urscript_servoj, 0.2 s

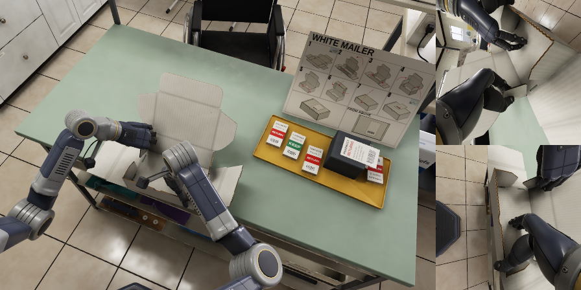R joints 22 65 -71 85 62 -91 2, 476 -52 890, -22 -32 -92, 55 74 -39, 96, tips 16 -8 122, 21 106 124, 4 107 125, -13 107 122, -28 103 103. L joints 19 38 -27 88 44 -80 -75, 590 116 910, 53 8 -85, -14 99 1, 0, tips 15 -39 123, 21 -50 125, 6 -52 125, -12 -51 122, -27 -49 109. Torso joints 549. Base. Camera 159 -271 1753, 51 17 -84, 37 -93 4
servoj([0.3757, 1.1377, -1.2342, 1.4915, 1.0745, -1.5909, 0.0371]) # right
rq_move(0) # right
set_thumb([0.016, -0.008, 0.122]) # right
set_index([0.021, 0.106, 0.124]) # right
set_middle([0.004, 0.107, 0.125]) # right
set_ring([-0.013, 0.107, 0.122]) # right
set_little([-0.028, 0.103, 0.103]) # right
servoj([0.3376, 0.6683, -0.4756, 1.5336, 0.7596, -1.4050, -1.3127]) # left
rq_move(255) # left
set_thumb([0.015, -0.039, 0.123]) # left
set_index([0.021, -0.050, 0.125]) # left
set_middle([0.006, -0.052, 0.125]) # left
set_ring([-0.012, -0.051, 0.122]) # left
set_little([-0.027, -0.049, 0.109]) # left
set_torso([0.549])
set_base([0.000, 0.000, 0.0000])

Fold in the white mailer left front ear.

servoj([0.3611, 1.1385, -1.2454, 1.4602, 1.0798, -1.6051, 0.0304]) # right
set_thumb([0.015, -0.008, 0.123]) # right
set_middle([0.004, 0.110, 0.125]) # right
set_little([-0.028, 0.105, 0.102]) # right
servoj([0.3449, 0.5361, -0.5194, 1.6782, 0.5888, -1.2793, -1.2975]) # left
set_thumb([0.021, -0.075, 0.102]) # left
set_index([0.019, -0.029, 0.114]) # left
set_middle([0.004, -0.041, 0.119]) # left
set_ring([-0.012, -0.044, 0.120]) # left
set_little([-0.027, -0.050, 0.109]) # left
set_base([0.000, 0.000, 0.0001])
